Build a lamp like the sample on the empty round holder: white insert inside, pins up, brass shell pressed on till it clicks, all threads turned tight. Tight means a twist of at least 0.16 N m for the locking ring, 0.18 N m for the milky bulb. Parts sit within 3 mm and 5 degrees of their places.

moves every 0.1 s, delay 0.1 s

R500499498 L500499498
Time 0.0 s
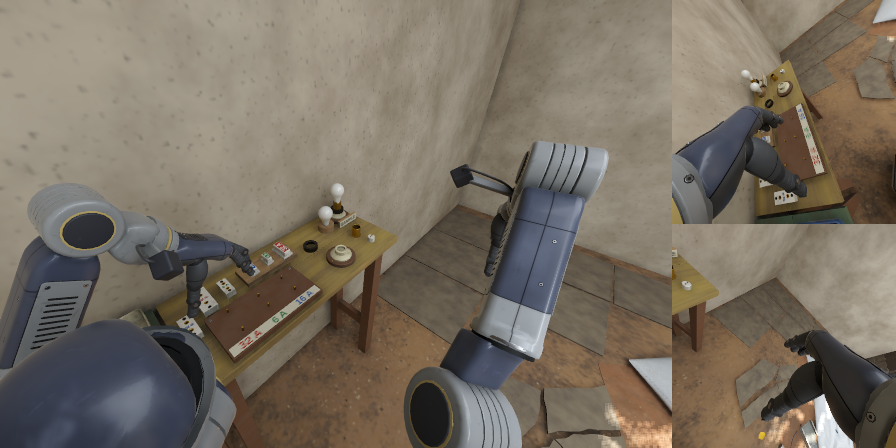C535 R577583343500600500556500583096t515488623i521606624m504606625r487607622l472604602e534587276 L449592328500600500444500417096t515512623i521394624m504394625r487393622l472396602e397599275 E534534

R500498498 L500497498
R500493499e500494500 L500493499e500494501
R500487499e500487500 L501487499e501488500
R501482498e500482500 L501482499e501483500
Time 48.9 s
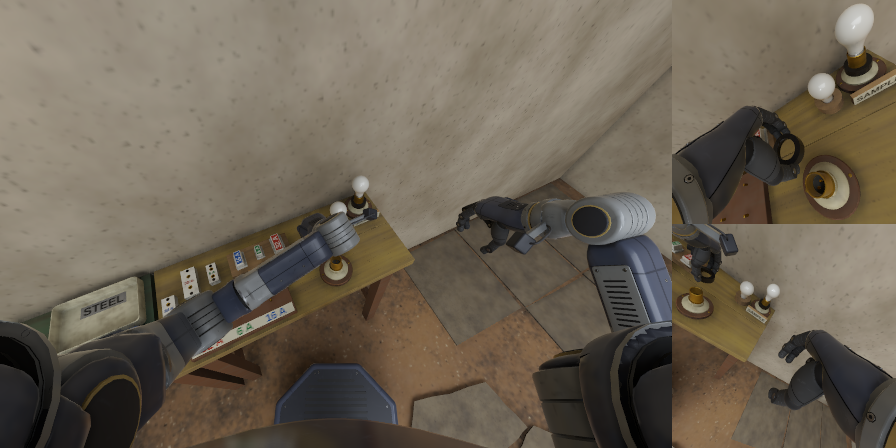C556 R577624323500600500459500591050t515514624i524579625m506579626r490540566l479539560e609605233 L491657339500600500553500415045t515485624i524426626m507425625r491460558l479460552e437623277 E500555

L522490475500482500500
L514500483499482500500
L507509491499482500500r500498499l500499499
L502515496500484500500
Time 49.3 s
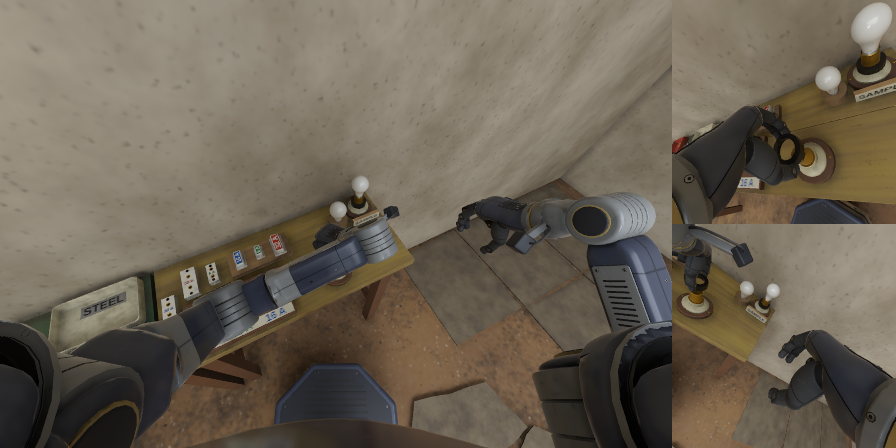C556 R577624323500600500459500591050t515514624i524579625m506579626r490540566l479539560e609605233 L500654330500600500575500434045t515485624i524426626m507425625r490459557l478459552e449621282 E500555

L499513498500488500500
L499508499500492500500
L499503499
hold
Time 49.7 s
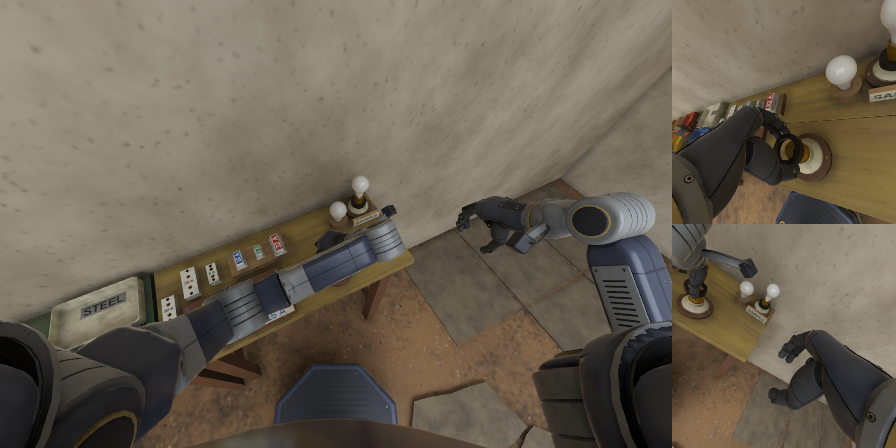C556 R577624323500600500459500591050t515514624i524579625m506579626r490540566l479539560e609605233 L500659330499600500585501447045t515485624i524426626m507425625r490457556l478458551e454620282 E500555

hold
L499500499
hold
L498500500
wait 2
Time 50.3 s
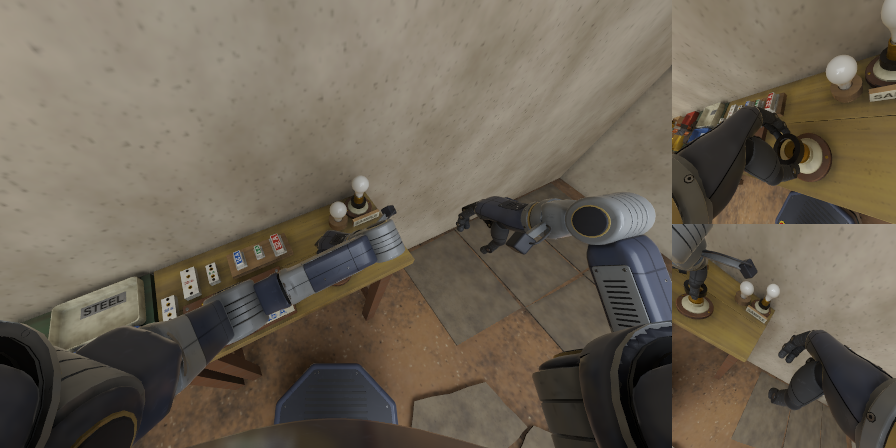C556 R577624323500600500459500591050t515514624i524579625m506579626r490540566l479539560e609605233 L500659330499600500585501447045t515485624i524426626m507425625r490457556l478458551e454620282 E500555

hold
L499501499
L498503499
L497506499
L498508499
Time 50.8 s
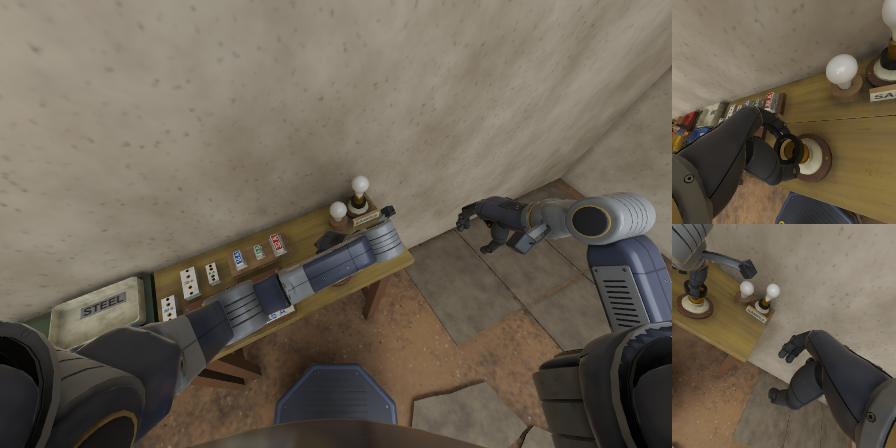C556 R577624323500600500459500591050t515514624i524579625m506579626r490540566l479539560e609605233 L500660330499600500585501447045t515485624i524426626m507425625r490457556l478458551e454621281 E500555

L499510499
L499511499
L499512499e499500501
L499514499
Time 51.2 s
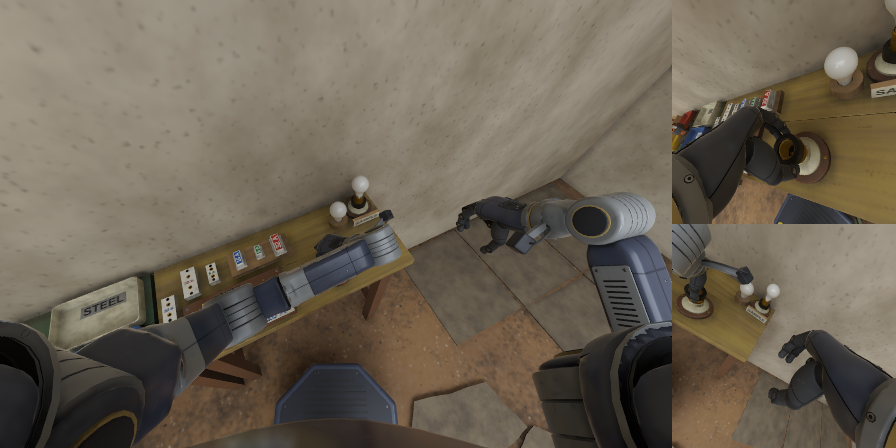C556 R577624323500600500459500591050t515514624i524579625m506579626r490540566l479539560e609605233 L499664330499600500585501447045t515485624i524426626m507425625r490457556l478458551e454621280 E500555

L499512499
L499509499
L499506499
L499504499
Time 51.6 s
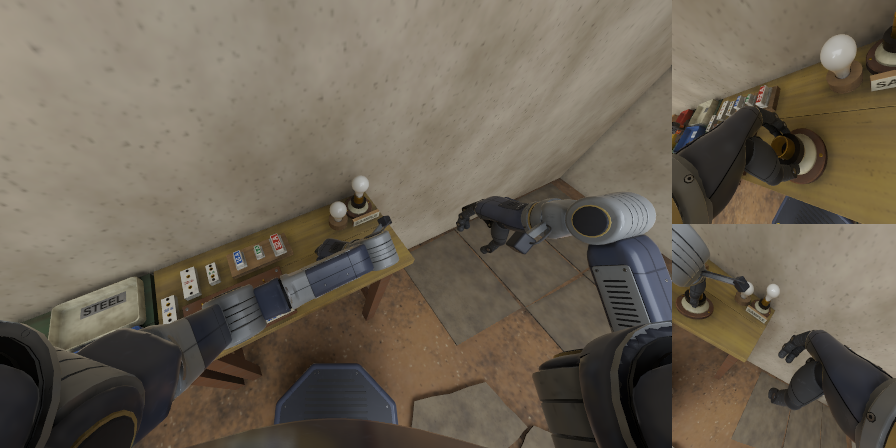C556 R577623323500600500459500591050t515514624i524579625m506579626r490540566l479539560e609605233 L499670330499600500585501447045t516485624i524426626m507425625r490457556l478458551e453622280 E500555

hold
hold
L499501499500511500500
L499501499500525500500
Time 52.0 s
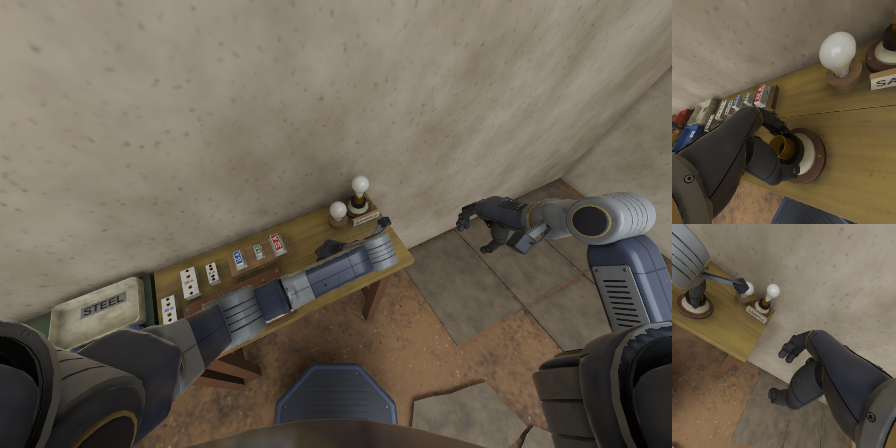C556 R577623323500600500459500591050t515514624i524579625m506579626r490540566l479539560e609605233 L499671330499600500583501445045t516485624i524425626m507425625r490457556l478458551e453622280 E500555

L499501499500538500500
L499502499499547500500e464511473
L500502499499550500500
L500502498500551500500e468509463
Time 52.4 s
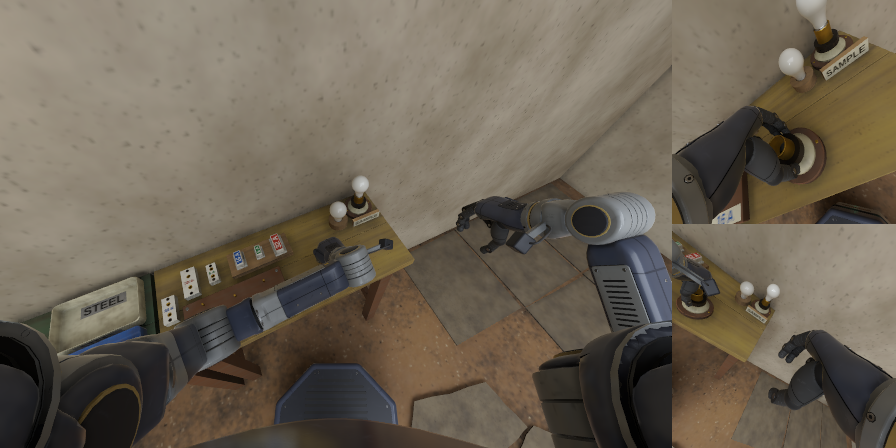C556 R577624323500600500458500591050t515514624i524579625m506579626r490540566l479539560e609605233 L500671331500600499537500407045t516485624i524426626m507425625r490457556l478458551e441626272 E500555

L500502498500552500500
L501501498500551500500e470498484
L501501498500550499500
L500501498500550499500e457476528
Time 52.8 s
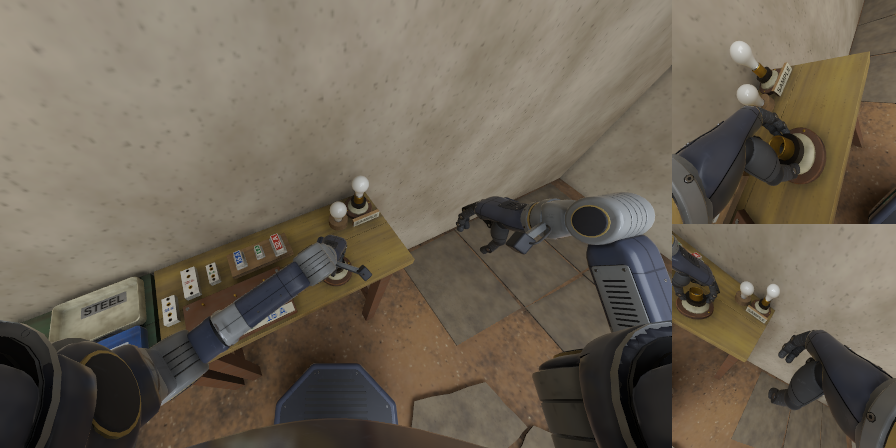C556 R577624323500600500459500591050t515514624i524579625m506579626r490540566l479539560e609605233 L500671331499600500462499407045t515485624i523426626m507425625r490457556l478458551e428628261 E500555

L500502497500547499500
L499502497499544500500
L499502497499543500500
L499502497499543500500
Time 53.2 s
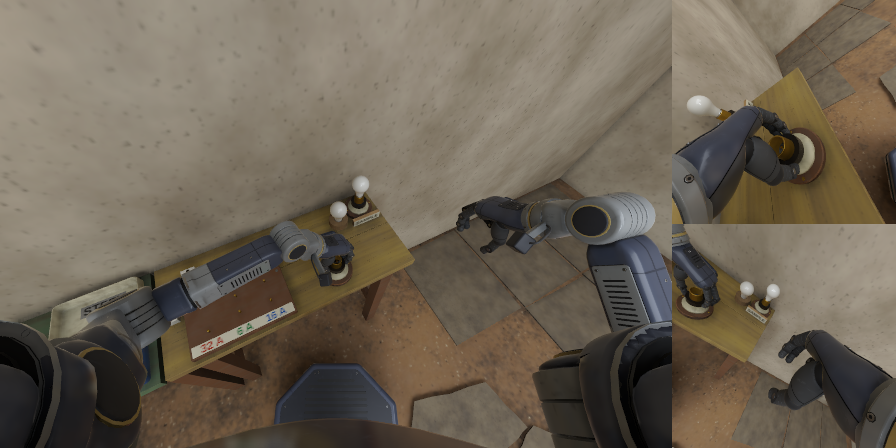C556 R577624323500600500459500591050t515514624i524579625m506579626r490540566l479539560e609605233 L501671330499600500411499454045t515485624i523426626m507425625r490457556l478458551e413614276 E500555

L498502498499543500500
L498502498500545500500
L498501498500548499500
L498501498499551500500
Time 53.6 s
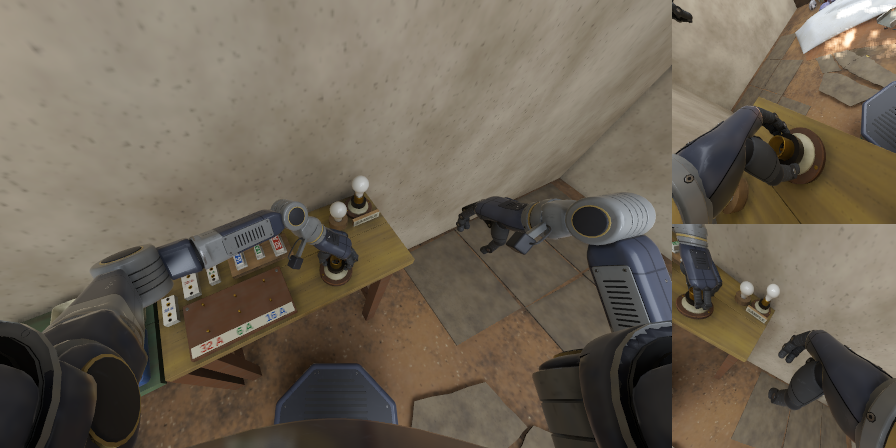C556 R577624323500600500459500591050t515514624i524579625m506579626r490540566l479539560e609605233 L500671330499600501402499518045t515485624i524426626m507425625r490457556l478458551e414604291 E500555

L498501498499552500500
L498501498499551500500e550481529
L498501498500550500500
L498501498500542500500
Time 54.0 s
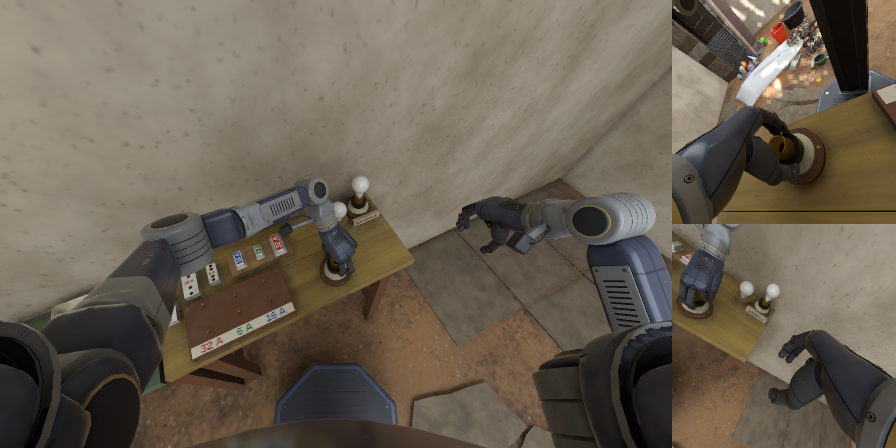C556 R577624323501600500459500591050t515514624i524579625m506579626r490540566l479539560e609605233 L500671329500600500442500582045t515485624i524426626m507425625r490457556l478458551e432597303 E500555

L498501498500531500500
L499501498500518500500
hold
hold
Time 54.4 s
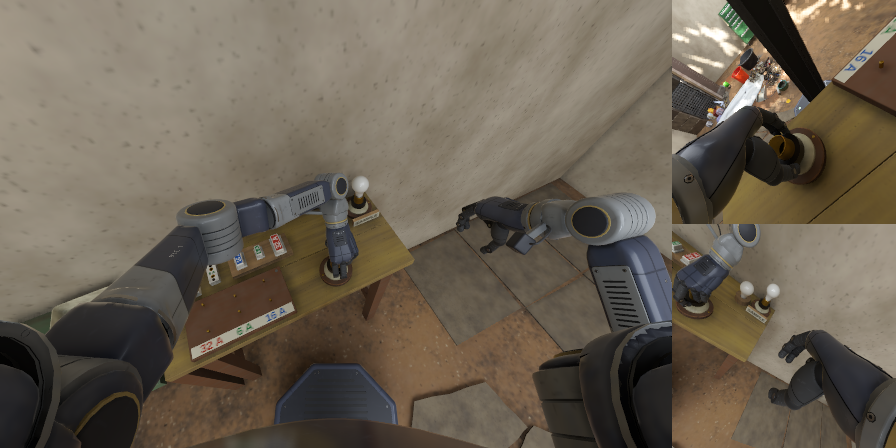C556 R577624322500600500459500591050t515514624i524579625m506579626r490540566l479539560e609605233 L500671329500600500477500597045t516486624i524426626m507426625r490457556l478458551e446593308 E500555

hold
Lt499486498i500507499m500507499
Lt500495500i500502500m500502500
L498500499t500501500i500499500m500499500
L498499499500498500500t500502500i499498500m500498500
L499500499500488500500t500503500i500496500m500497500
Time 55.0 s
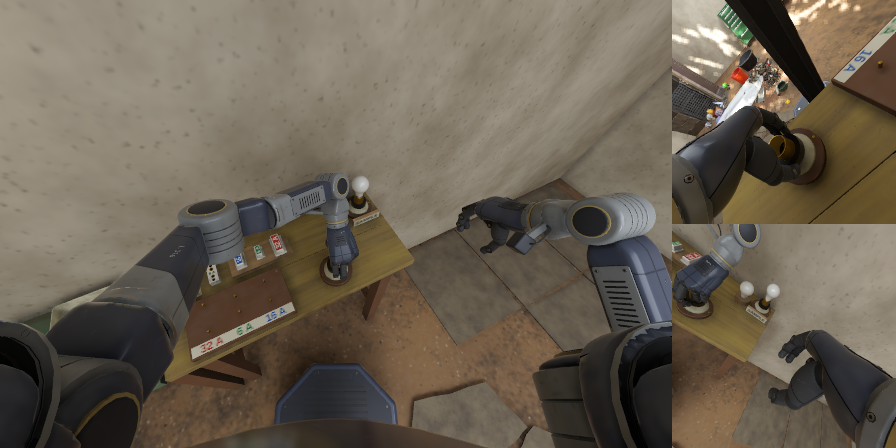C556 R577624322500600500459500591050t515514624i524579625m506579626r490540566l479539560e609605233 L500671329500600500477500597047t516487625i524425626m507425625r490457556l478458551e447593308 E500555

L499500499500476500500t500504500i500496500m500496500e475505496
L499500499500464500500t500504500i500493500m500494500r500500503l500502503
L499499499500454500500t499501500r500501504l500501503
L499499499501450500500t499499500r500502507l501502506e451516475
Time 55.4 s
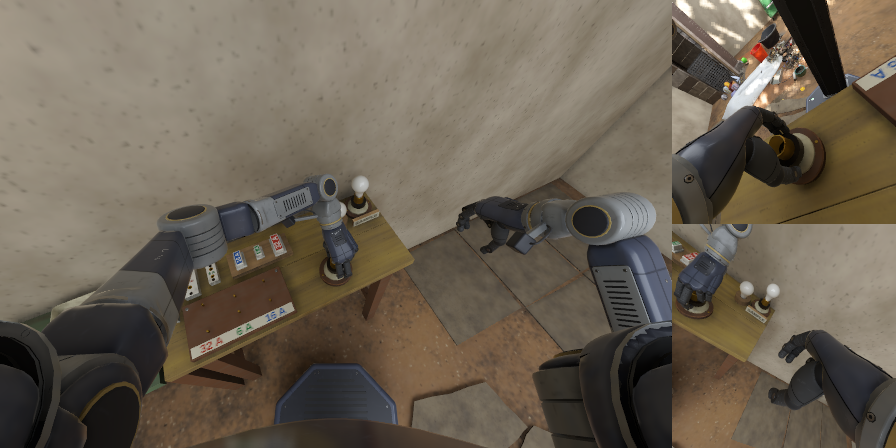C556 R577623322500600500459500591050t515514624i524579625m506579626r490540566l479539560e609605232 L500671329499600500446500584056t516491625i524420626m507420625r490457557l478458551e436596305 E500555

L499499499501450500500r500501504l500501504
L500499499500450499500m500499500r500499503l500500503e462514470
L500500499500451499500r500500502l500500502
L500500499500455500500r500500502
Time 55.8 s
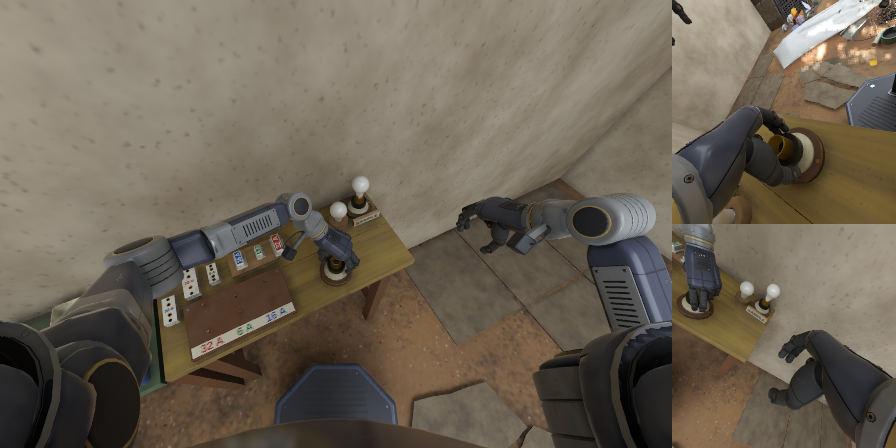C556 R577624322500600500459500591050t515514624i524579625m506579626r490540566l479539560e609605232 L500671330499600500403499522058t515490625i524417626m507417625r490459563l478460557e417603293 E500555

L500499499500460500500
L500499499500461500500r500501501l501500501
L500500499501460500500r500501501
L500500500501459500500r500501501
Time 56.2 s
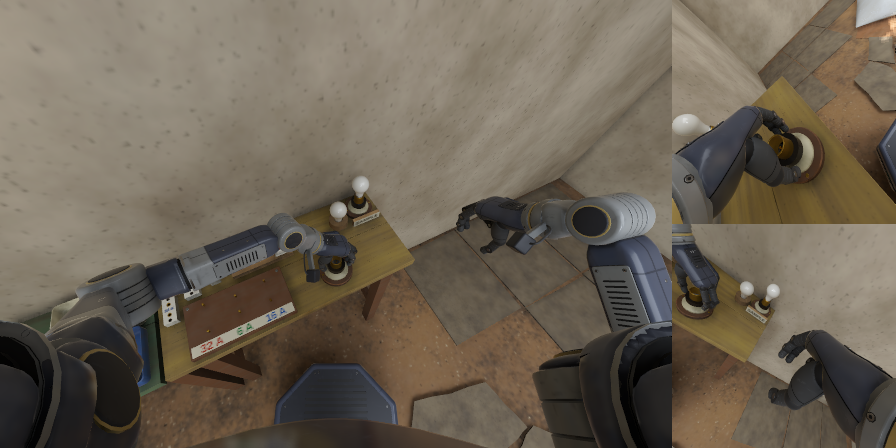C556 R577624323500600500459500591050t515514624i524579625m506579626r490540566l479539560e609605233 L500671329499600499409499459058t515490625i524417626m507417625r490459565l478460558e410608282 E500555

L499499501501457500500l500501501
L498500500500454501500
L498501500500451501500e545527472
L498502499500449501500
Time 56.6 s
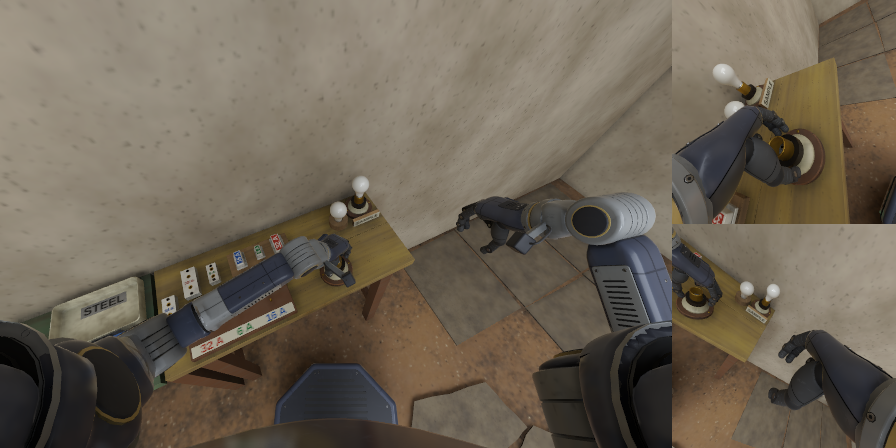C556 R577624323501600500459500591050t515514624i524579625m506579626r490540566l479539560e609605233 L501671330501600500453500412058t515490625i524417626m507417625r490460566l479461560e422624265 E500555

L497502499500448502500e535503514
L496502498500449502500
L497501499500449501500
L498500498500449501500e538487537
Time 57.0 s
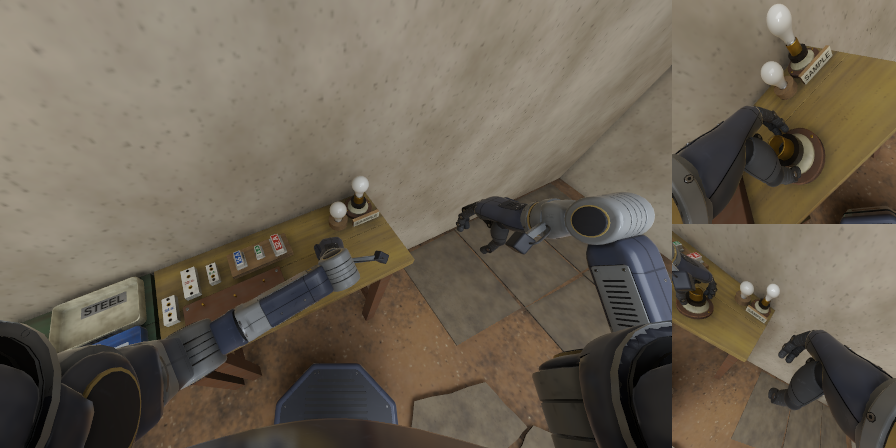C556 R577624323501600500459500591050t515514624i524579625m506579626r490540566l479539560e609605233 L500671331500600500528500404058t515490625i524417626m507417625r490460566l479461560e437627267 E500555

L499499498500456501500
L499499498499466501500
L499500497499479501500
hold
